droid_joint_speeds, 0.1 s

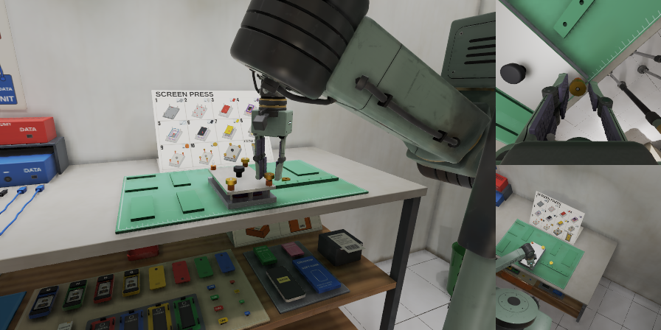R joints -101 111 76 126 65 88 -162, 531 196 86, 0 0 -100, -72 -70 0, 31. Torso joints 593. Base. Camera -40 462 284, 90 -33 -28, -34 -94 1

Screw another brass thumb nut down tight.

[0.00, 0.00, 0.00, 0.00, 0.00, 0.00, 0.01, 0.74, 0.000, 0.000, 0.000, 0.00]
